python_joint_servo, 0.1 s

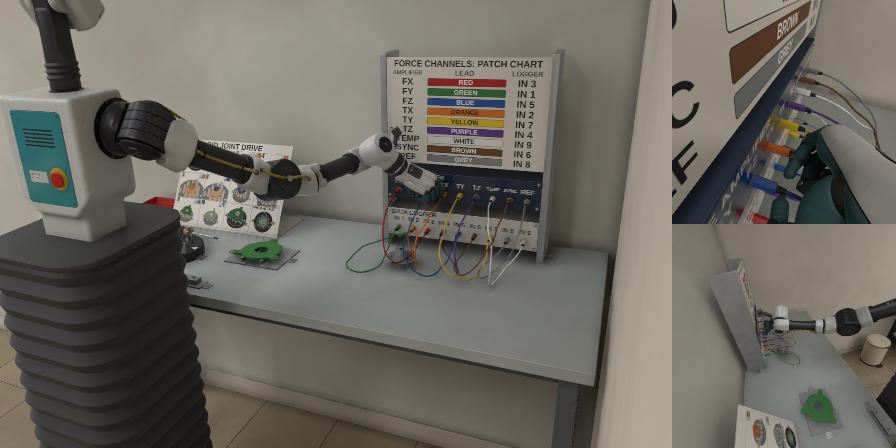R joints 51 25 40 -16 -58 89, 637 -586 168, 48 0 -88, 1 -100 0, 10, tips 18 29 106, 18 65 107, 6 43 74, -10 40 64, -21 39 59. Torso joints 439. Base. Camera -926 -1054 736, 84 41 -36, 42 -91 -5
arm.servo_j([0.883, 0.440, 0.698, -0.271, -1.014, 1.547])
arm.gripper.move(0.010)
arm.move_thumb(0.018, 0.029, 0.106)
arm.move_index(0.018, 0.065, 0.107)
arm.move_middle(0.006, 0.043, 0.074)
arm.move_ring(-0.010, 0.040, 0.064)
arm.move_little(-0.021, 0.039, 0.059)
torso.move(0.439)
base.move(0.000, 0.000, 0.000)

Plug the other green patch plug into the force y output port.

arm.move_index(0.017, 0.065, 0.107)
arm.move_middle(0.006, 0.043, 0.075)
arm.move_ring(-0.010, 0.040, 0.066)
